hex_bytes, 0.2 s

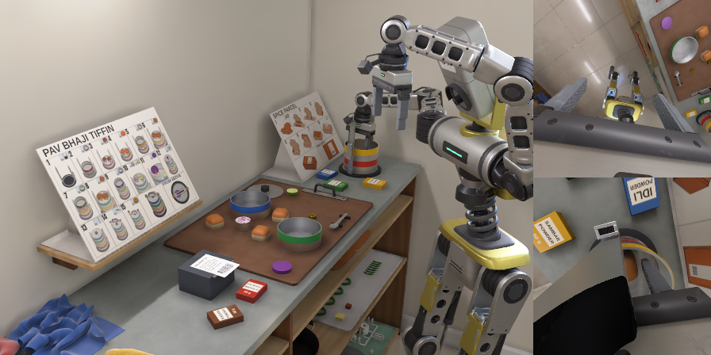R 369 829 2290, -9 100 -2, -77 -5 64, 61. L 294 421 1387, 0 100 0, -30 0 96, 110. Base. Camera 928, 0 38 92, 100 0 0

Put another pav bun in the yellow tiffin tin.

81D819601800800800711800800800800800800000800800800
